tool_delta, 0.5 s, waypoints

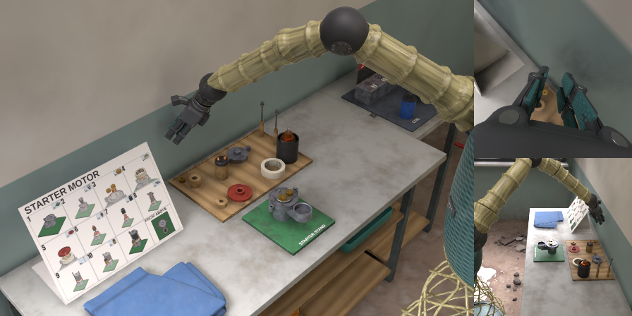R -199 1149 1576, -55 83 13, 22 0 98, 27. Camera 1358, 0 62 78, 100 0 0

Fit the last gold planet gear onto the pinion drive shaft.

R403499642
